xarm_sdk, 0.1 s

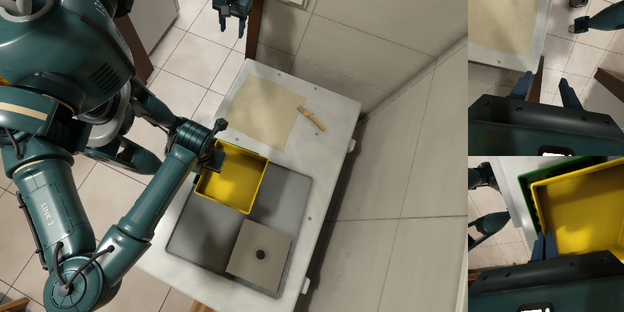R 373 -201 154, 0 0 -100, 97 -26 0, 2. L 394 259 198, 0 -1 -100, -95 31 -1, 55. Base. Camera 461 -358 779, -2 30 -95, 99 11 2
right.set_servo_cartesian([372.9, -200.8, 153.7, -180.0, -0.3, 75.1])
right.set_gripper_position(19)
left.set_servo_cartesian([393.7, 258.5, 198.5, -179.5, -0.6, -108.2])
left.set_gripper_position(423)
base.move(0.0, 0.0, 0.0)

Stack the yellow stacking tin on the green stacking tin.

right.set_servo_cartesian([371.2, -199.0, 153.5, -180.5, 0.0, 75.1])
right.set_gripper_position(0)
left.set_servo_cartesian([393.5, 258.6, 198.5, -179.5, -0.6, -108.2])
